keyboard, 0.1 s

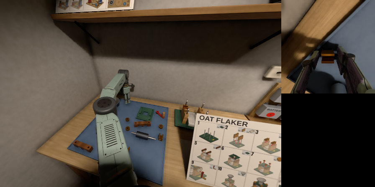R -128 517 666, 0 100 0, 49 0 -87, 44. Base. Camera 550, 0 56 83, 100 0 0

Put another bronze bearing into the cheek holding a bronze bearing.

> r1 x20
